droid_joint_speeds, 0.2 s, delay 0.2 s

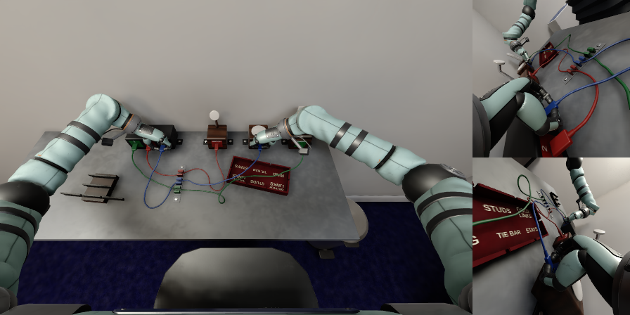R joints 52 44 -52 87 111 -57 -50, 513 -80 32, 21 18 -96, -7 98 17, 2, tips 16 28 90, 16 47 90, 5 38 52. L joints 43 48 -29 72 130 -99 -48, 502 256 29, -5 -10 -99, 4 99 -11, 5, tips 15 -26 90, 15 -49 91, 6 -38 53. Torso joints 243. Base. Head 0 50. Camera 132 1 555, 54 0 -84, 0 -100 0

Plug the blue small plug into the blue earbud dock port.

[0.00, 0.01, 0.00, 0.02, -0.05, 0.04, 0.03, 1.00, 0.000, 0.000, 0.000, 0.000, 0.000, 0.000, 0.000, 0.000, 0.000, 0.00, 0.00, 0.00, -0.01, 0.00, 0.00, 0.00, 1.00, 0.000, 0.000, 0.000, 0.000, 0.000, 0.000, 0.000, 0.000, 0.000, 0.000, 0.000, 0.000, 0.00, 0.00, 0.00]
